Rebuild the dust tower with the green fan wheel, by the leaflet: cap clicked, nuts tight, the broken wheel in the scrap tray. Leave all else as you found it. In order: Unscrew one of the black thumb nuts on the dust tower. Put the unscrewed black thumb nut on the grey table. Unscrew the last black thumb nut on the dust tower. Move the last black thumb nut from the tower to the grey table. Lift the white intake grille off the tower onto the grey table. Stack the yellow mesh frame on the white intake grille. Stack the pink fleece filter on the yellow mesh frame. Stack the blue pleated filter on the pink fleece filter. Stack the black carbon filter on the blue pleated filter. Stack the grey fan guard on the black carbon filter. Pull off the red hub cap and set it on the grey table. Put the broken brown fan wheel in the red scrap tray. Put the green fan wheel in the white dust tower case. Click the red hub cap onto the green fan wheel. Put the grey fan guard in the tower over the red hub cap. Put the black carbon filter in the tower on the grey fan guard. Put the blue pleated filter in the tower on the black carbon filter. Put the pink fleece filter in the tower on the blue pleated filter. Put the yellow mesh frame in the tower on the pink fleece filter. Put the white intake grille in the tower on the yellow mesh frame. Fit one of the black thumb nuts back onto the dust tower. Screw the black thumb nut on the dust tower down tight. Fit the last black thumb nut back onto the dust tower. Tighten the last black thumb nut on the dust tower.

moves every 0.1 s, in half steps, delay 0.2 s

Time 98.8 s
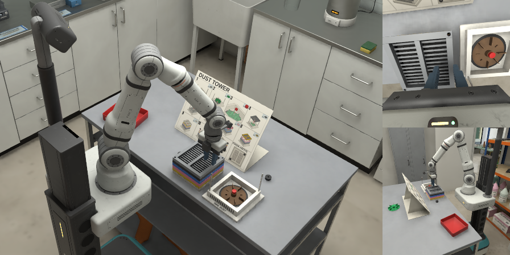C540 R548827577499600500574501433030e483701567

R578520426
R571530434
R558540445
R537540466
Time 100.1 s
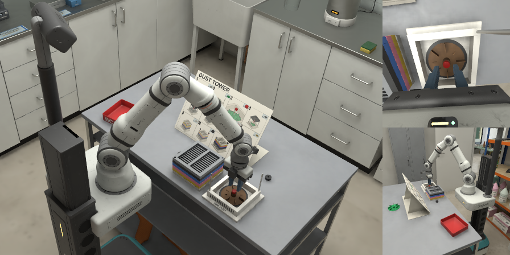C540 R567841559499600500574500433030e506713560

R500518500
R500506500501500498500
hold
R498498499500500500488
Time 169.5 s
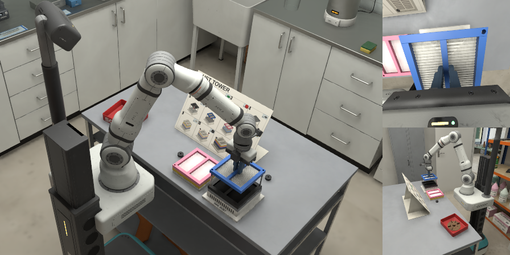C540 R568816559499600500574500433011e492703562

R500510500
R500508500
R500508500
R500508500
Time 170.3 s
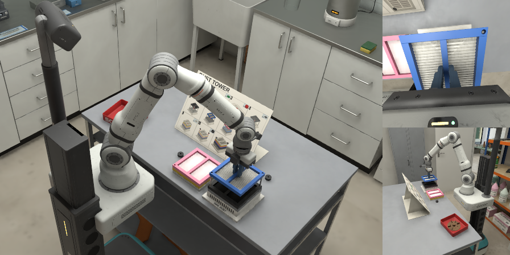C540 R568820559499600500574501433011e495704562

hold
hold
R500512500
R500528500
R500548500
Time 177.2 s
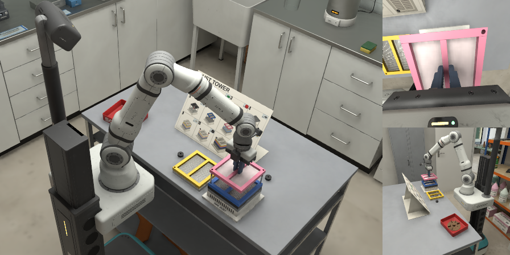C540 R568815559500600500574500433011e492703562

R500510500
R500510500
R500508500
R500508500
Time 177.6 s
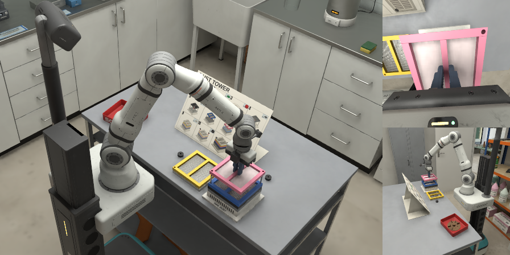C540 R568818559500600500574500433011e493703562

R500508500
R500510500
R500510500
R500508500
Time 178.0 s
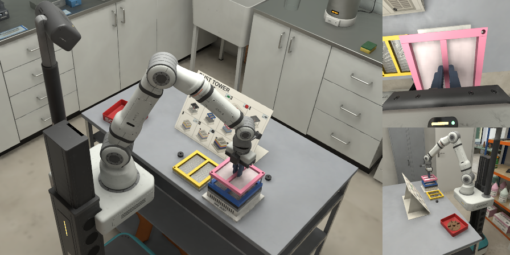C540 R568819559500600500574500433011e494704562

R500504500
hold
hold
R500508500
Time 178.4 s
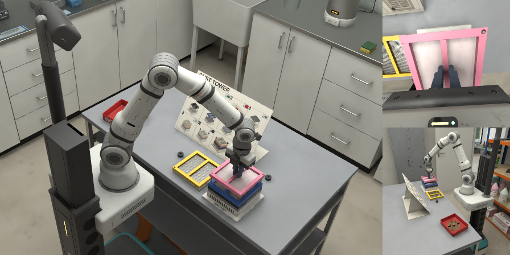C540 R568821559500600500574500433011e495704562

R500518500
R500534500
R500542500
R500538500
R500526500500500500515
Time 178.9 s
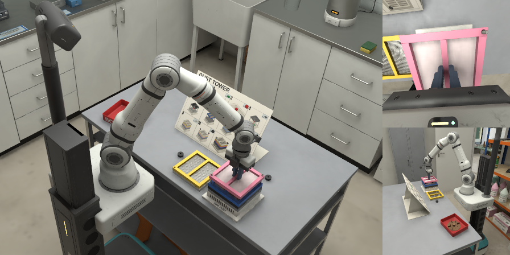C540 R568827559500600500574500433011e498706562

R498512499
hold
R500500500
R500498500
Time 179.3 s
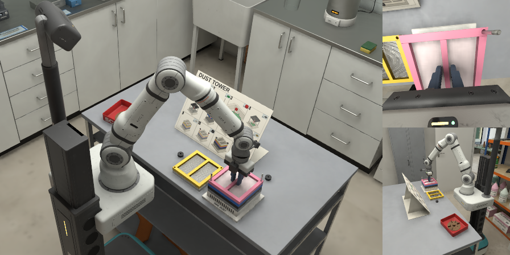C540 R568830559500600500574500433026e501707562

R500486500
R496472502
R481460517
R464458535
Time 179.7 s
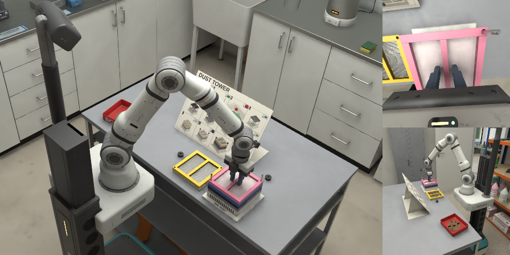C540 R567828559500600500574500433026e499706562

R440474556
R425494570
R418512578
R416522578
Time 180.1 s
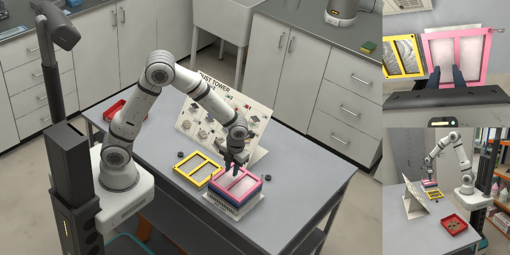C540 R556822570500600499574500433026e487701566

R417532577
R421542572
R433558563
R448568551
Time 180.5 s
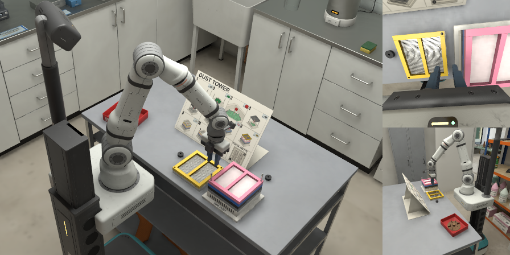C540 R541827584500600499574499433026e480699571

R469560530
R486542513
R496522502
hold
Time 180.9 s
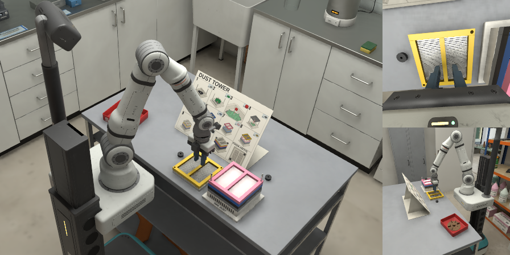C540 R531840593500600499574500433026e486702577

hold
hold
R500512500
R501526503
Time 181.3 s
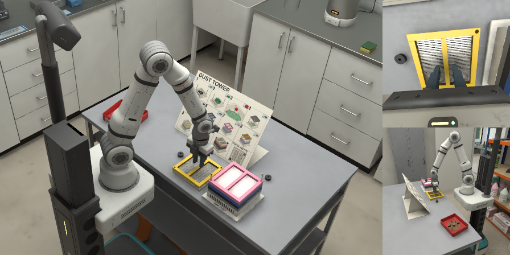C540 R531842593500600500574500433026e487702577

R501534503
R500532500
R498520499
hold
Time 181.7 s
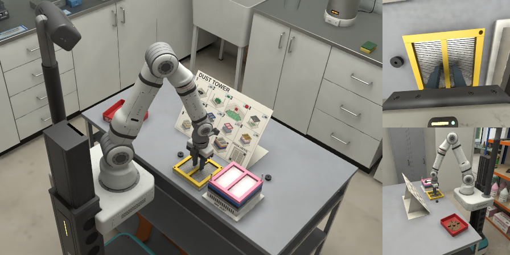C540 R531848593500600499574500433026e493705579

hold
R500498500500500500482
hold
hold
hold
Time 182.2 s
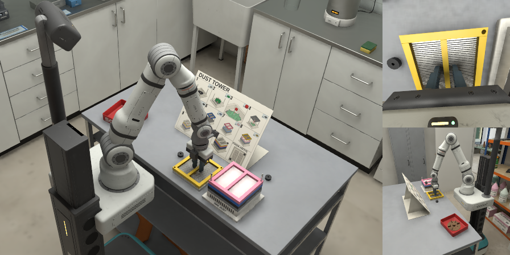C540 R531848593500600499574500433022e494705579

hold
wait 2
R500496500500500500496
R500488500
R501462498
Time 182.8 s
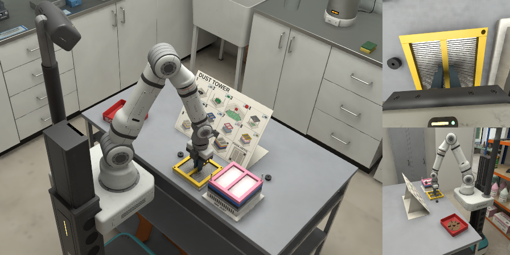C540 R531848593500600499574500433012e494705579

R501434498
R503408495
R508394491
R515388486
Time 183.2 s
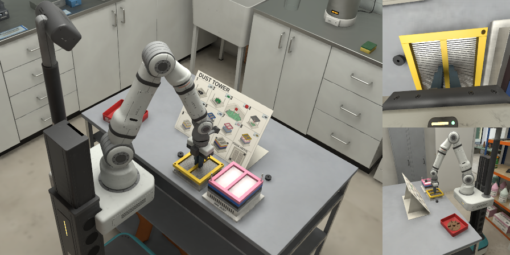C540 R531836592500600499574500433011e482700575

R522390478
R536400465
R551412451
R568440438
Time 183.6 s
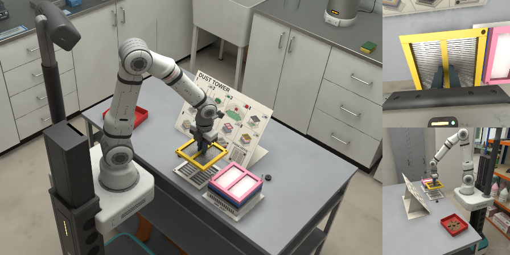C540 R536813588500600500574500433011e467696568

R578468429
R582502425
R583524423
R578540429
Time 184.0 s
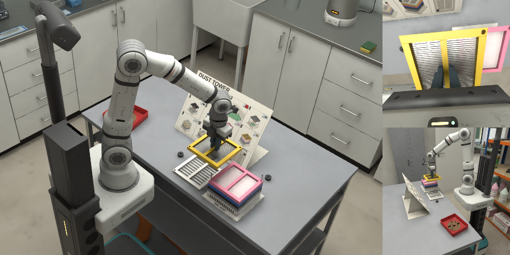C540 R550805576499600500574501433011e474697566

R568544438
R549536455
R533524471
R515512486
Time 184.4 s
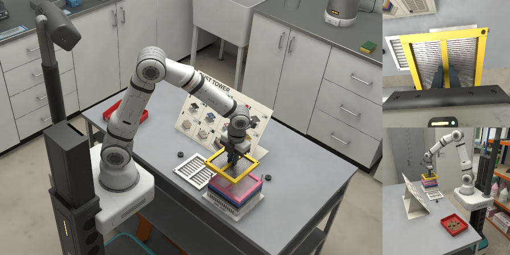C540 R565812562499600500574501433011e489702563

hold
hold
hold
hold
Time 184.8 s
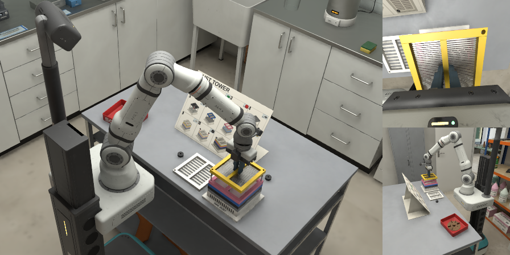C540 R568815559499600500574500433011e491703562

R502502501
R502504501
R500508500
R499510502
R500510500
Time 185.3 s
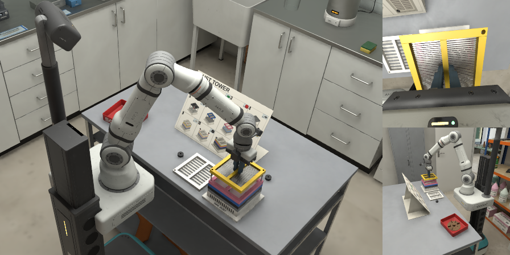C540 R568815559499600500574500433011e492703562

R500508500
R500508500
R500508500
R500510500
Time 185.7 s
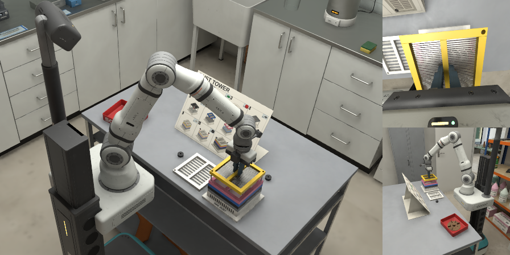C540 R568817559499600500574500433011e493704562

R500510500
R500508500
R500506500
R500504500
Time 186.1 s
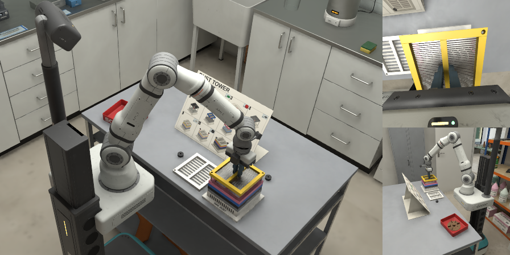C540 R568820559499600500574500433011e494704562

hold
hold
hold
R500512500
R500524500
